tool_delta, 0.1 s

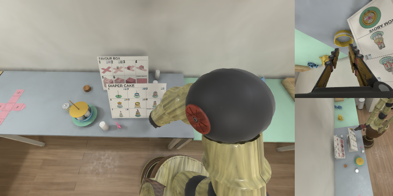R 152 762 364, 37 77 52, -80 -1 59, 31. Base. Camera 1779, 0 85 52, 100 0 0

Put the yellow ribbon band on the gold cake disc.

R497484530512501513500 B500500500
